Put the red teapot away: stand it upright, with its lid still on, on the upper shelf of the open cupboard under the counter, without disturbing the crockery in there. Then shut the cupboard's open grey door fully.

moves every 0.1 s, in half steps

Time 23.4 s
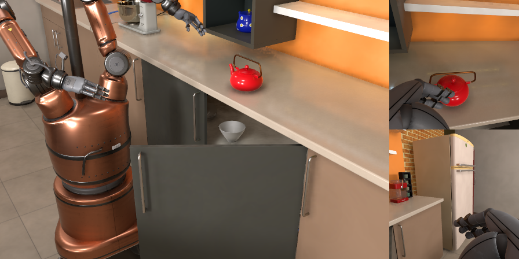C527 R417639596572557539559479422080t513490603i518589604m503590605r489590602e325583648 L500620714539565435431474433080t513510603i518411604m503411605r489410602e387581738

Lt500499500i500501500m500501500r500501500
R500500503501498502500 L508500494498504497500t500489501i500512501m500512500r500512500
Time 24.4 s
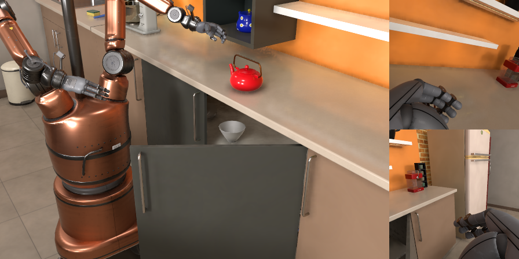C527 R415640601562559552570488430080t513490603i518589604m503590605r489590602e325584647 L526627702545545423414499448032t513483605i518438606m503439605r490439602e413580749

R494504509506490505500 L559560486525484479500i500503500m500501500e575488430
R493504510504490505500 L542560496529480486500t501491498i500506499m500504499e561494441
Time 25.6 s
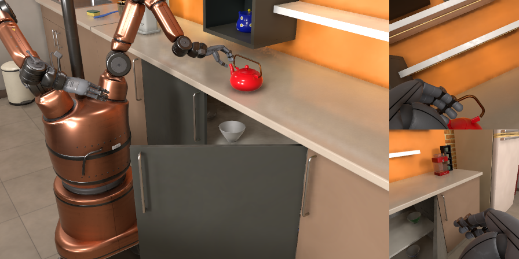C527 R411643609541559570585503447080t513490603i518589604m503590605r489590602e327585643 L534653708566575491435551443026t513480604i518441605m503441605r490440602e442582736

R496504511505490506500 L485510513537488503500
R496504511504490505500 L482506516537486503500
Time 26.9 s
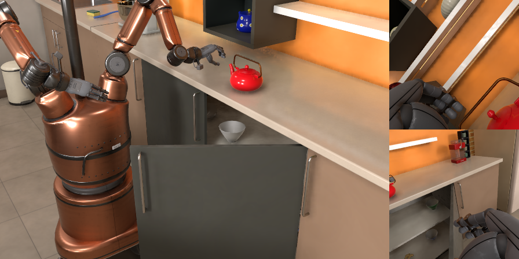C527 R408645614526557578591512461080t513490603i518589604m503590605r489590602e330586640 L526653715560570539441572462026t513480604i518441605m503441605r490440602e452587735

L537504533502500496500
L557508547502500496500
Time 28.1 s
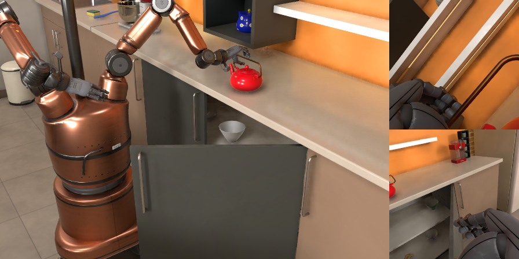C527 R408645614526557578591512461080t513490603i518589604m503590605r489590602e330586640 L556661740565564541446577466026t513480604i518441605m503441605r490440602e465598743

hold
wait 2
Lt500495500i500505500m500505500r500505500
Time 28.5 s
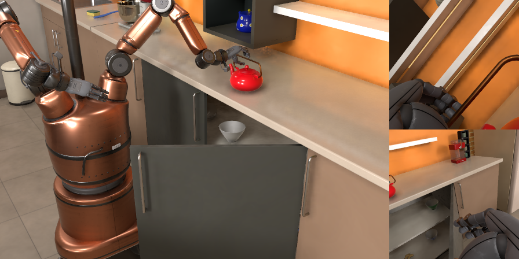C527 R408645614526557578591512461080t513490603i518589604m503590605r489590602e330586640 L556661740565564541446577466026t513480604i518441605m503441605r490440602e465598743

hold
Lt500495500i500505500m500505500r500505500
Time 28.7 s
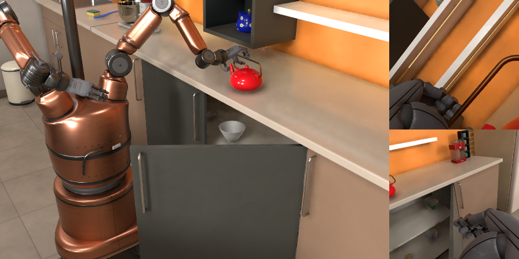C527 R408645614526557578591512461080t513490603i518589604m503590605r489590602e330586640 L556661740565564541446577466019t513476604i518445605m503445605r490444602e465598743

Lt500496500i500505500m500505500r500506500
Lt500496500i500505500m500505500r500505500
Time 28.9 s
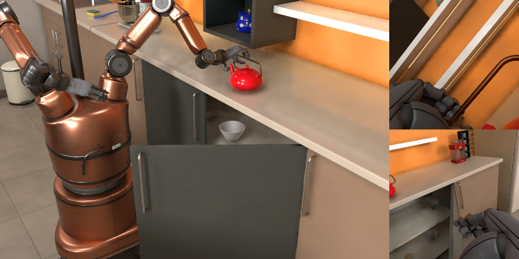C527 R408645614526557578591512461080t513490603i518589604m503590605r489590602e330586640 L555661740565564541446577466014t513474605i518447605m503448606r489447602e465598743

Lt500496500i500505500m500505500r500506500
Lt499496500i500505500m500506500r500506500
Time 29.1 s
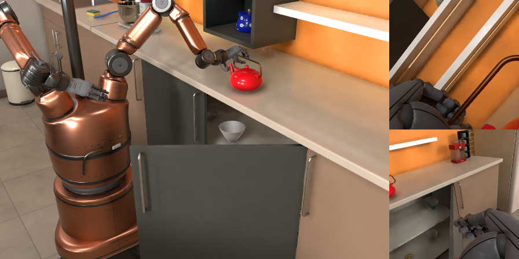C527 R408645614526557578591512461080t513490603i518589604m503590605r489590602e330586640 L555661740565564541446577466009t513472605i518450605m503451606r489451602e465598743

Lt499496500i500505500m500506500r500506500
Lt500495500i500505500m500506500r500506500
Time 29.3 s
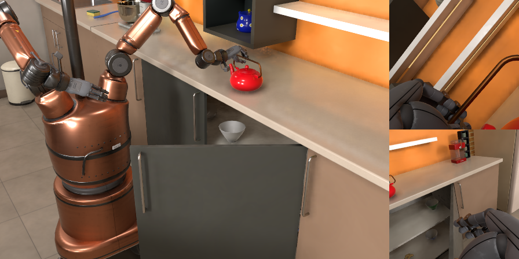C527 R408645614526557578591512461080t513490603i518589604m503590605r489590602e330586640 L556661740565564541446577466003t512470605i518453606m503455606r489454603e465598743

Lt500495500i500506500m500505500
L500498500t500495500
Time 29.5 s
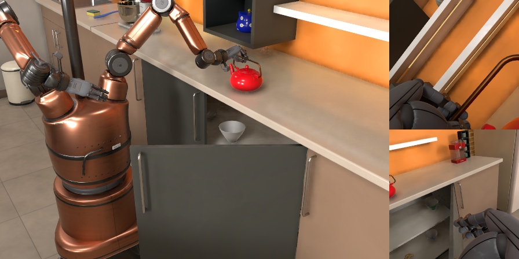C527 R408645614526557578591512461080t513490603i518589604m503590605r489590602e330586640 L556661740565564541446577466000t513467605i518455606m503457606r489457603e465598743

L500496500t500499499i500502499m500501499r500505500
L500492500t501493497i499505497m500502498
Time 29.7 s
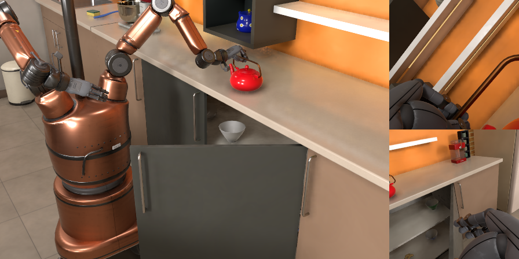C527 R408645614526557578591512461080t513490603i518589604m503590605r489590602e330586640 L556660740565564541446577466000t513466605i518457606m503458605r489459603e465598743

L499486498t502486494i499508496m500504498
L497480500t502481491i499510495m500505497r500502499
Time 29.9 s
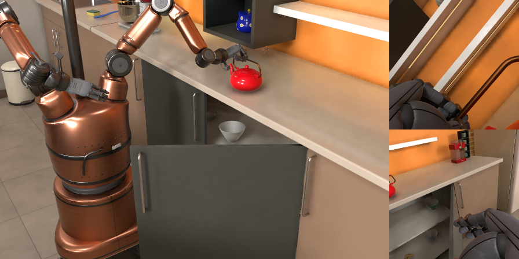C527 R408645614526557578591512461080t513490603i518589604m503590605r489590602e330586640 L556659740565564541445577466000t512466604i517459604m503460604r489461603e465597742

L497470500t502481492
L498466501
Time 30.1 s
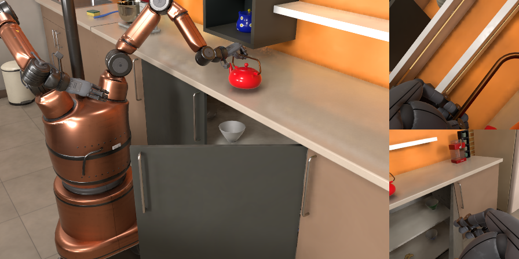C527 R408645614526557578591512461080t513490603i518589604m503590605r489590602e330586640 L555658740565564541445577466000t512465604i517459604m503461604r489462602e463596742

L500466500
L499474498
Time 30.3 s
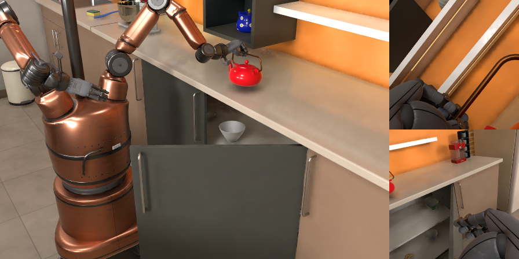C527 R408645614526557578591512461080t513490603i518589604m503590605r489590602e330586640 L556654740565564541446577466000t512464604i517459604m503461603r489462602e461594742

L497484500
hold
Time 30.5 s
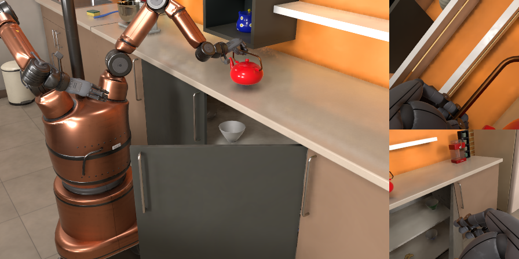C527 R408645614526557578591512461080t513490603i518589604m503590605r489590602e330586640 L555653740565564541446577466000t512464604i517459604m503461603r489462602e460593741

hold
hold
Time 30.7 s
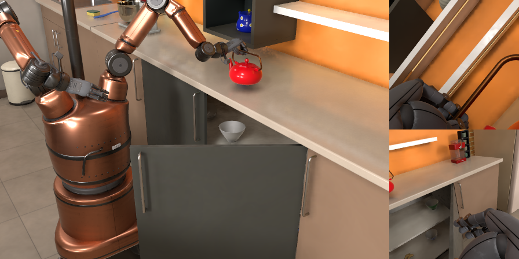C527 R408645614526557578591512461080t513490603i518589604m503590605r489590602e330586640 L556653740565564541446577466000t512464604i517459604m503461603r489462602e460593741

L489496488
L477496475
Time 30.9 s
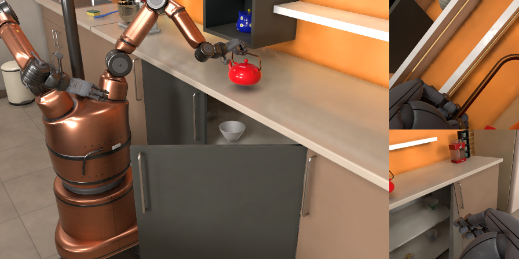C527 R408645614526557578591512461080t513490603i518589604m503590605r489590602e330586640 L554653738565564541446577466000t512464604i517459604m503461603r489462602e460593741

L464494464
L455494456498500501500
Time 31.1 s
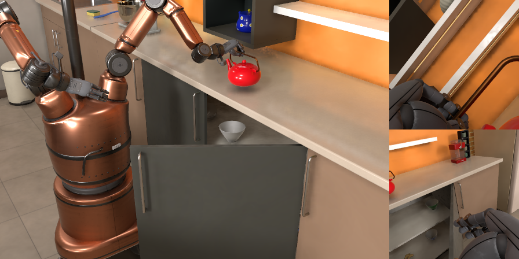C527 R408645614526557578591512461080t513490603i518589604m503590605r489590602e330586640 L550653734565564541446577466000t512464604i517459604m503461603r489462602e459592740

L445494442
L433494430498500501500
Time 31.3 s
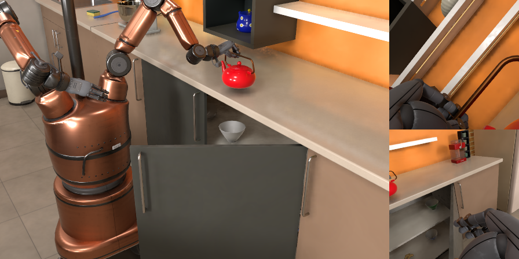C527 R408645614526557578591512461080t513490603i518589604m503590605r489590602e330586640 L544652727565565540445576466000t512464604i517459604m503461603r489462602e458591738

L425494421
L423494420500500503500e499496486
